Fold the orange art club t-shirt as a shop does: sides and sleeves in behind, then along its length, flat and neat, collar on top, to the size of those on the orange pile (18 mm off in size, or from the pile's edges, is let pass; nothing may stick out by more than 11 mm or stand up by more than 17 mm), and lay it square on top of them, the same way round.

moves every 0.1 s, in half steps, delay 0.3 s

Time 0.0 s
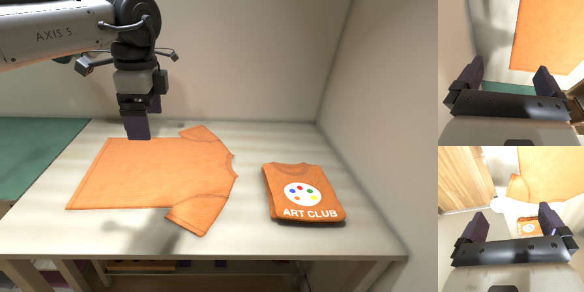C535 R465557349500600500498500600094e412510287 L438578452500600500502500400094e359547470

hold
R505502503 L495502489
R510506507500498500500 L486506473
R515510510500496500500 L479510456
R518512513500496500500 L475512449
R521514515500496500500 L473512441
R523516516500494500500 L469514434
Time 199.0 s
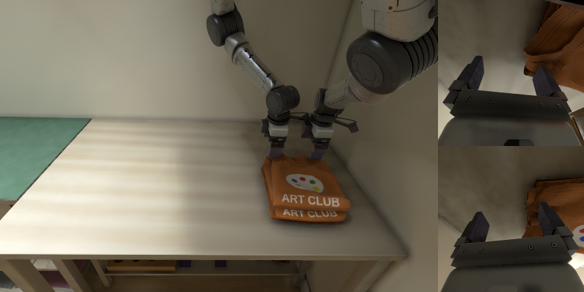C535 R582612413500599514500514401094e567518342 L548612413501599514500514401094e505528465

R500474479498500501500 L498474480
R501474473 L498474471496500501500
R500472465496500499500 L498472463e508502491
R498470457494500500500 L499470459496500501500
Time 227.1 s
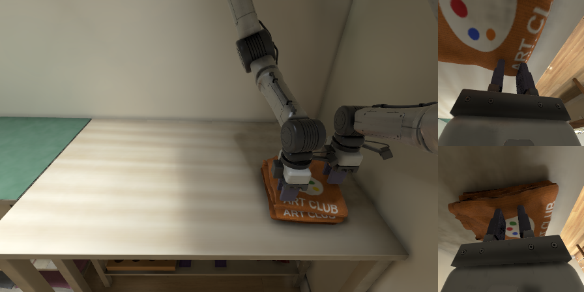C535 R583611371500600500500500400026e577523301 L547613357500600500500500400025e527540431

R500528500 L500524500
R499524498 L498520501
R500518500 L500516500
R500512500 L501512502
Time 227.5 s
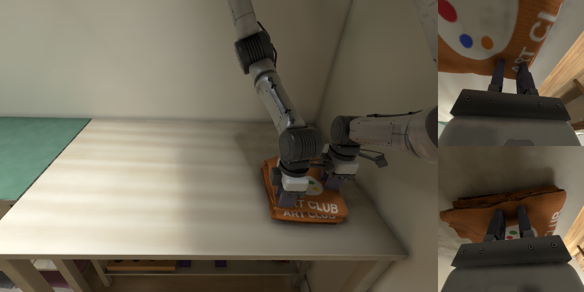C535 R583618371500600500500500400026e576526304 L547619356500600500500500400025e526540428

R500506500
R500500500 L499502502
R499492502 L499494502
R501482502 L502486501
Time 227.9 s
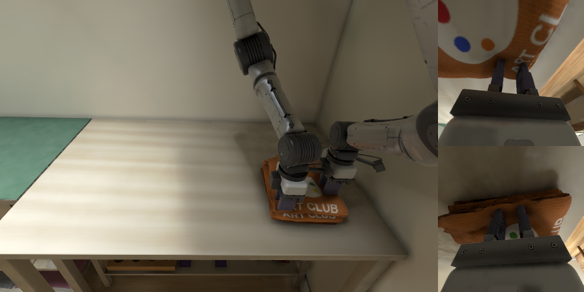C535 R583620371500600500500500400025e575526305 L547621356500600500500500400025e525540427

R502470506 L505476503
R501462510 L507466502e515494516
R499460513 L508462500
R501464512 L510466497
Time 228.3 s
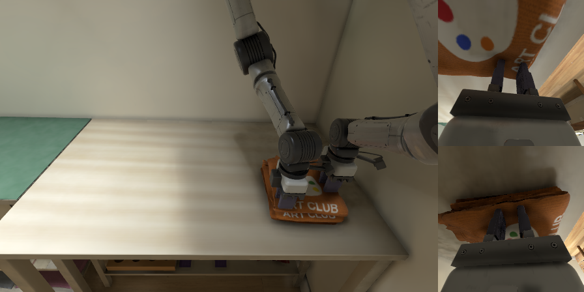C535 R583616372500600500500500400026e576525304 L548617357500600500500500400025e526540429

R501474512 L510476499
R501484518 L513484501
R499492532 L516494499
R499498540 L522498498
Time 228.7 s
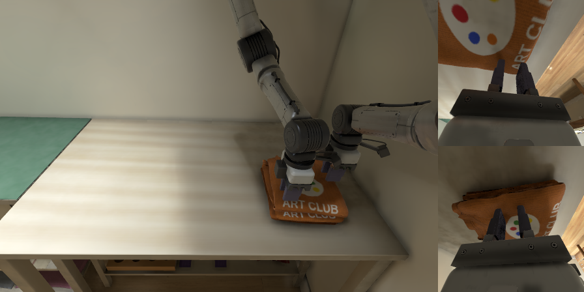C535 R583609374500600500500500400026e578523303 L549611356500600500500500400025e528539431

R499502548 L527500499
R501504548 L529502500
R501502539 L525502499
R499504525 L516504499
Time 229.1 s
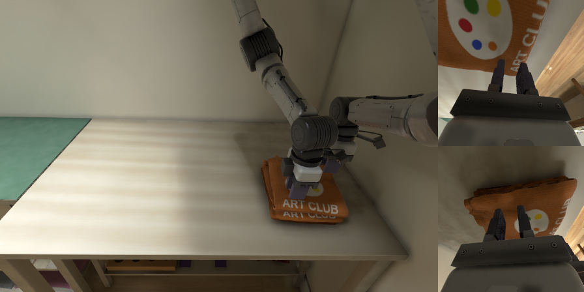C535 R583608383500600500500500400026e579524310 L554610356500600500500500400025e531538430

R499510513 L506508498
R499516502 L500514500
R500522500 L499518498
R500526500 L500524500
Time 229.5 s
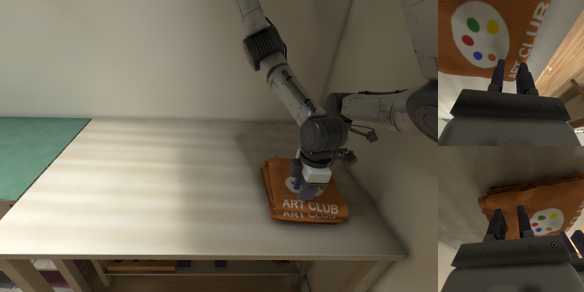C535 R583609389500600500500500400026e578525316 L558610356500600500500500400025e532537429

R500528500 L500526500
R500530500 L500528500
R500528500 L502526499
R500522500 L501522502
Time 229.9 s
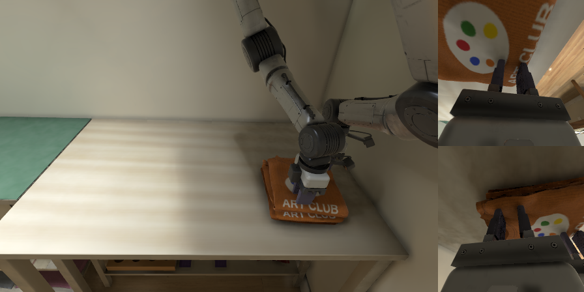C535 R583614389500600500500500400026e576527318 L558616356500600500500500400025e531537426

R500516500 L500514500
R500512500 L500510500e505498496
Le506498498
hold
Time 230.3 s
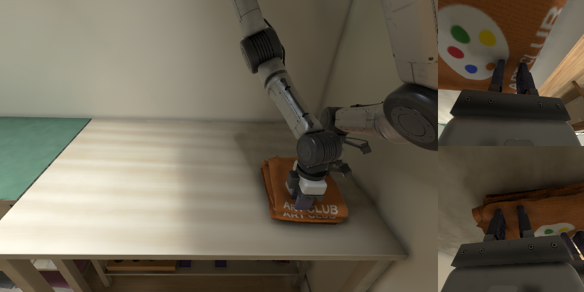C535 R583619389500600500500500400025e575529320 L558620356500600500500500400025e530537424

hold
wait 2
R498498499 L496500501
R498492499 L495494504
R498482499 L495484504
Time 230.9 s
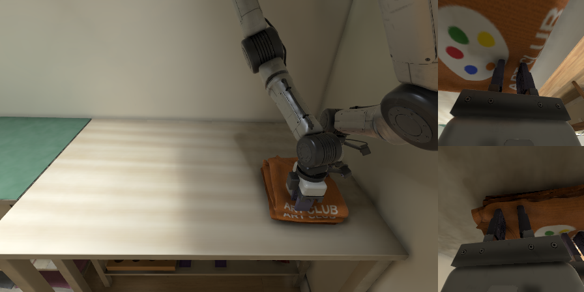C535 R583620389500600500500500400025e574529321 L558621356500600500500500400025e531537423

R498474499501500502500 L497476503
R499468496 L496468501
R501464496 L497464503
R501464498 L497464503
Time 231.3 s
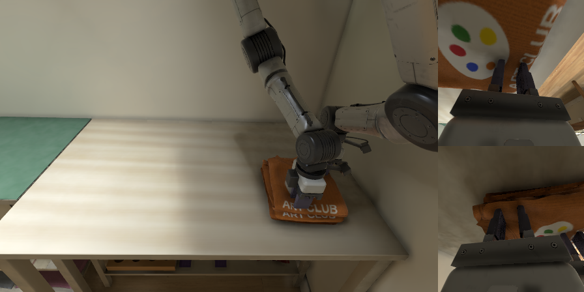C535 R582616389500600500500500400026e575528319 L557617356500600500500500400025e531537426

R501466498500500500510 L497466503500500500510
R498470494 L495470505
R498470492500500500519 L492470509500500500520
R499470488 L487468514e506498529
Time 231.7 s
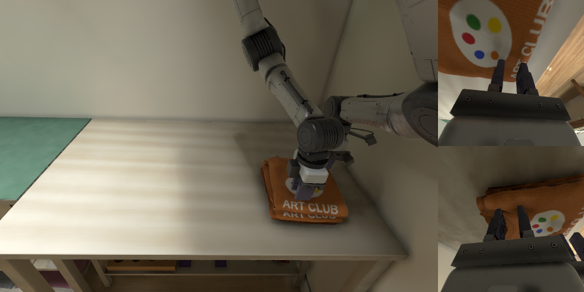C535 R582608388500600500500500400026e578526315 L557609357500600500500500400025e532537431

R500468485500500500524 L485468521500500500529
R499466484 L484466523
R497466482498500501516 L482466524500500500524
R498468480 L481466528
